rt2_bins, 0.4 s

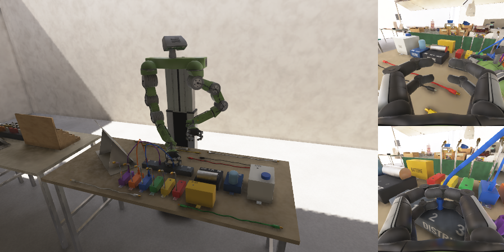R 587 193 70, 89 44 -6, 45 -89 3, 0, tips 19 -5 129, 18 -16 113, -18 9 132, -18 -14 131. L 332 271 144, 90 43 -6, 43 -90 -1, 25, tips 18 21 131, 18 -21 130, -18 -21 131, -18 21 130. Base. Camera 1695 691 827, -88 -30 -38, -31 95 -3

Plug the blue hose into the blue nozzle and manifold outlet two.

0 128 128 133 127 128 128 249 128 108 139 128 155 138 128 156 146 128 104 145 128 128 128 128 128 128 204 128 128 128 128 128 128 128 128 128 128 128 128 128 128 128
